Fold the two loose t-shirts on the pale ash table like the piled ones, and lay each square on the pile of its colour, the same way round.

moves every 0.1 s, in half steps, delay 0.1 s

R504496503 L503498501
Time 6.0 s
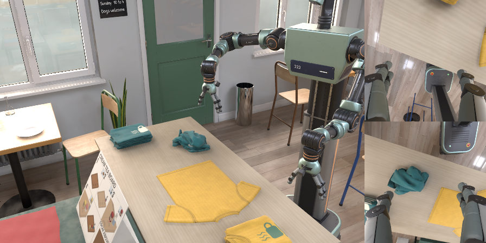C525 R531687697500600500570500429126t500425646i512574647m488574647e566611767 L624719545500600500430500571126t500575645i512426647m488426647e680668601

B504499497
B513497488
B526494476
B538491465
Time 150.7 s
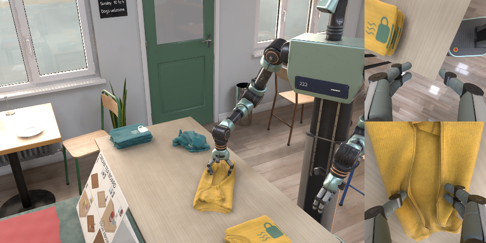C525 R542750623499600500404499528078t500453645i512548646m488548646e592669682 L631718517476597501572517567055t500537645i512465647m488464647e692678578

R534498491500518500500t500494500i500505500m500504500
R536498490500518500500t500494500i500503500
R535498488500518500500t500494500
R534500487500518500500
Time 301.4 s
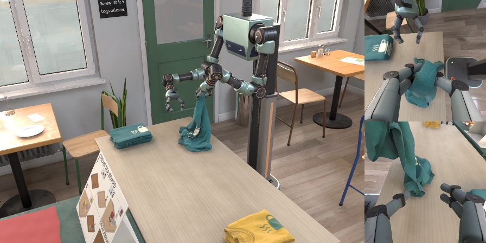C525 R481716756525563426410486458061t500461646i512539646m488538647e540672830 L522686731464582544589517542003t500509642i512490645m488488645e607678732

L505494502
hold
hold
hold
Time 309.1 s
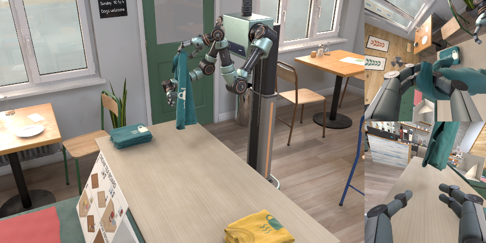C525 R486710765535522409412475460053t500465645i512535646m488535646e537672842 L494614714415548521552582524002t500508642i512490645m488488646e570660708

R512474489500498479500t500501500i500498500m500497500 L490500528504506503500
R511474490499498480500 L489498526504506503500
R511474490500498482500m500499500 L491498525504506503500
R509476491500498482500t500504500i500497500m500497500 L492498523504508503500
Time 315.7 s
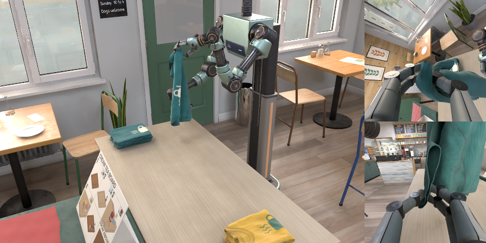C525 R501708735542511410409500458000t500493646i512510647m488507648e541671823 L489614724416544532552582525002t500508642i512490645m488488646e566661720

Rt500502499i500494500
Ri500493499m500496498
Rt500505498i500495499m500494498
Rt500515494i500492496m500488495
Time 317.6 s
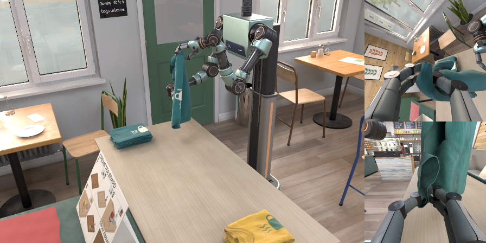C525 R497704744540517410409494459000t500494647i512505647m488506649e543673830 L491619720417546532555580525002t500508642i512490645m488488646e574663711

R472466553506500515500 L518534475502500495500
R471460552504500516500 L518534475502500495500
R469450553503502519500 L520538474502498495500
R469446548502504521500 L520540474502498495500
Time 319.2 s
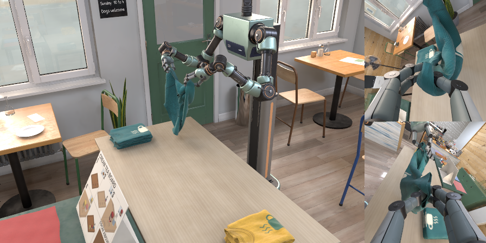C525 R474650769512540409424445465000t500495647i512504647m488506649e527667853 L502659707428560535569565532002t500508643i512490645m488489646e609669697

R500428500499506519500 L507546505503500494500
R504434498498506517500 L506542506503500494500
R504436495499504516500 L506542506503500494500
R504444495499504514500 L505536504502500495500
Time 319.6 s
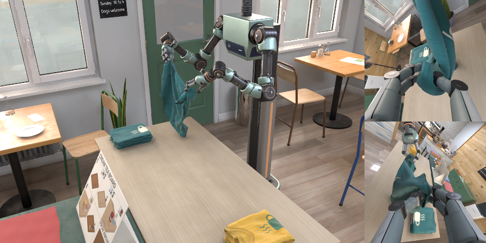C525 R473636769504540409430435469000t500495647i512504647m488506649e523664852 L503669708431563536572560533002t500508643i512490645m488489646e612671702

R504448495499504514500 L503532505502500495500
R504456498499504512500 L503528505502500495500
R504472500 L505516504i500515493
hold
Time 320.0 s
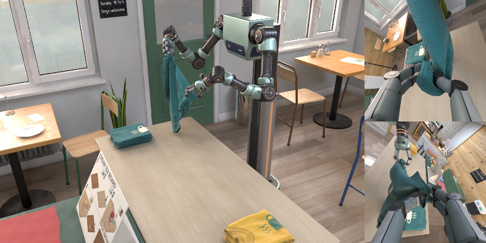C525 R473627768498540409436429470000t500495647i512504647m488506649e519662850 L503676708433565537575557534002t500508643i512491645m488489646e612673705

hold
hold
R501498502
hold
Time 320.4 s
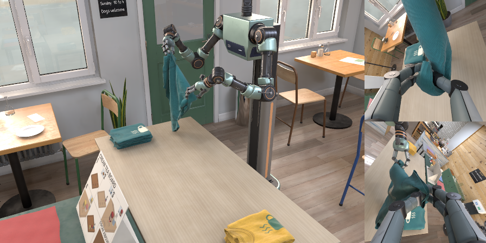C525 R473626768498540409436429470000t500495647i512504647m488506649e519662850 L504676709433565537575557534002t500508643i512491645m488489646e612673705

hold
hold
hold
hold
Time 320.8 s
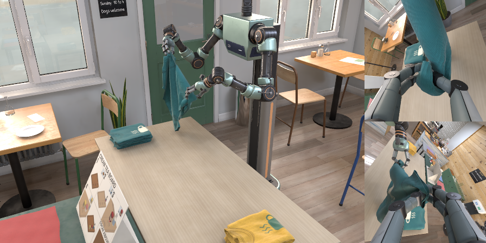C525 R473626768498540409436429470000t500495647i512504647m488506649e519662850 L504676709433565537575557534002t500508643i512491645m488489646e612673705

hold
hold
hold
hold
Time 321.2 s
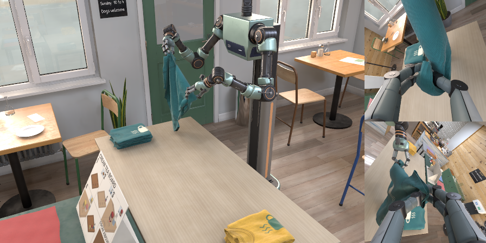C525 R473626768498540409436429470000t500495647i512504647m488506649e519662850 L504676709433565537575557534002t500508643i512491645m488489646e612673705

hold
hold
B500502500
B500508500
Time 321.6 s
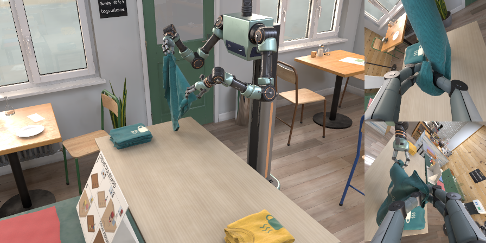C525 R473626768498540409436429470000t500495647i512504647m488506649e519662850 L504676709433565537575557534002t500508643i512491645m488489646e612673705

B500518501
R504498495501500502500 B500530502
R508496489 B499541503
B499551503
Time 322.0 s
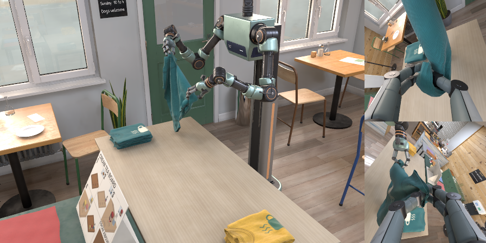C525 R476626761498540408436429470000t500495647i512504647m488506649e523662839 L507676702433565536574557534002t500508643i512491645m488489646e617673695

B499558503
B499563504
L501498502 B499567504
B499568504
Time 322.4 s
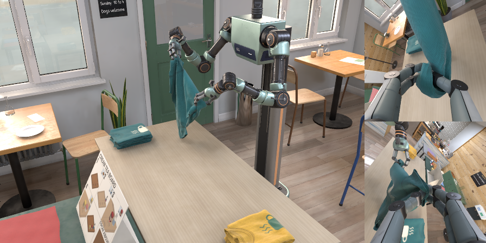C525 R487626735499541409436429469000t500495647i512504647m488506649e533662815 L519676676433565536574557535002t500508643i512491645m488489646e628673672

B499570504
B499569504
B499564504
B499560504
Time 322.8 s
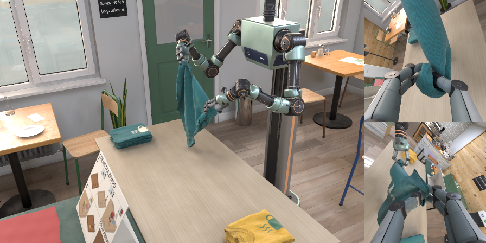C525 R500626708500541409437429469000t500495647i512504647m488506649e545662788 L531676649432565535574557536002t500508643i512491645m488489646e641673646

B499553503
B500543502
B500535502
B500523502
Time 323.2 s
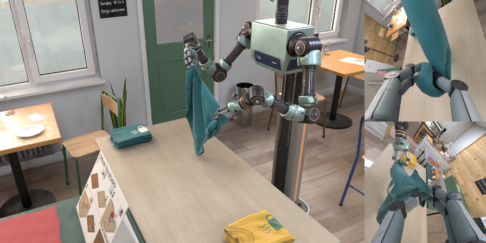C525 R509626687501541409437429468000t500495647i512504647m488506649e552662770 L541676629432564535573557537002t500508643i512491645m488489646e650673629

B500512501
hold
hold
hold
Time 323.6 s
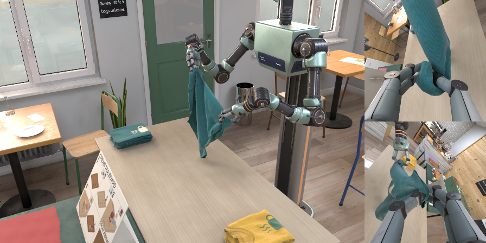C525 R511626683501541409437429468000t500495647i512504647m488506649e554662767 L543676625432565535573557537002t500508643i512491645m488489646e651673626

hold
hold
hold
hold
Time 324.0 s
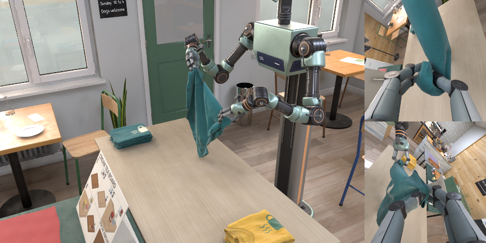C525 R511626684501541409437429468000t500495647i512504647m488506649e554662767 L543676625432565535573557537002t500508643i512491645m488489646e652673626

hold
hold
hold
hold
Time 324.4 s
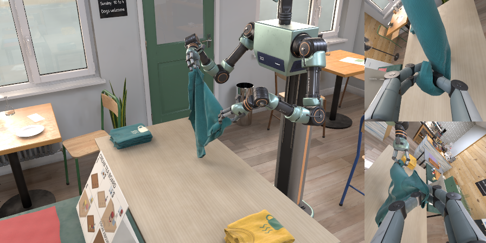C525 R511626684501541409437429468000t500495647i512504647m488506649e554662767 L543676625432565535573557537002t500508643i512491645m488489646e652673626

hold
hold
hold
hold
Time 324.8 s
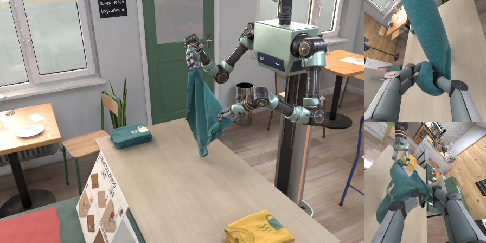C525 R511626684501541409437429468000t500495647i512504647m488506649e554662767 L543676625432565535573557537002t500508643i512491645m488489646e652673626

hold
hold
hold
hold
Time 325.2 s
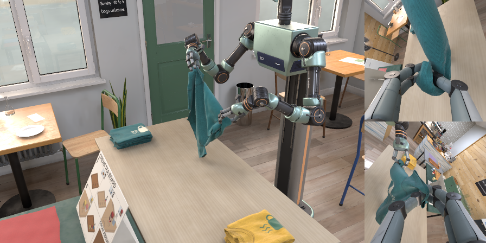C525 R511626684501541409437429468000t500495647i512504647m488506649e554662767 L543676625432565535573557537002t500508643i512491645m488489646e652673626

R503486501501502502500 L499502507
R504472500 L494506514501502502500
R504460500500504504500 L490508519503504501500
R504454500500504504500 L486510521503504501500
